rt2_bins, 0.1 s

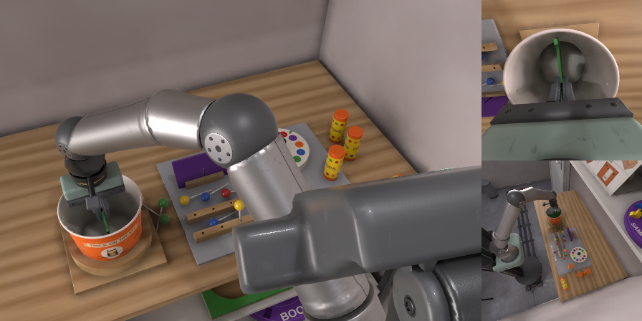R 538 295 116, 0 -1 -100, 0 100 -1, 4. Camera -118 286 944, 61 -28 -74, -39 -92 3

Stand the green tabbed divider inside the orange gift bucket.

0 128 128 129 128 128 128 198
